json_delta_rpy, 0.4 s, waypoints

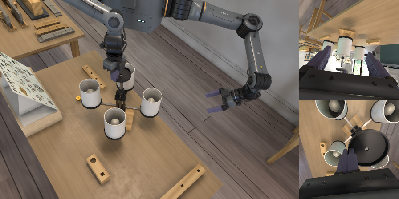R 381 9 414, 0 0 -100, -90 43 0, 4. L 312 499 310, 7 -78 -62, 100 9 0, 94. Base. Camera 1064 212 1145, -63 -2 -77, -18 98 12

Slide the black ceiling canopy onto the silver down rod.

{"right": {"position": {"x": 0.4, "y": 2.0, "z": -18.6}, "rotation": {"roll": 0.1, "pitch": 0.7, "yaw": 0.0}, "grip": 0.00}, "left": {"position": {"x": 0.1, "y": 0.0, "z": 0.1}}}
